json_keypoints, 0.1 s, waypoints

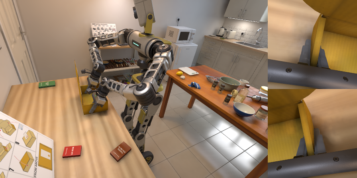R 431 -104 871, 49 -4 -87, -7 -100 0, 9. L 450 120 872, 50 -3 -86, -6 -100 0, 9. Base. Camera 578 805 1466, -44 -73 -53, -88 47 10
{"right": {"points": [371.3, -100.0, 975.1, 431.7, -89.9, 870.8, 429.6, -118.9, 870.9]}, "left": {"points": [389.4, 123.3, 976.0, 448.8, 105.2, 872.3, 450.7, 134.3, 872.4]}, "base": [0.0, 0.0, 0.000]}

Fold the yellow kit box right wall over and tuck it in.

{"right": {"points": [371.7, -100.8, 961.3, 431.6, -91.4, 857.0, 429.7, -117.4, 856.8]}, "left": {"points": [387.3, 122.5, 968.5, 446.0, 105.0, 864.4, 447.9, 131.3, 864.4]}}
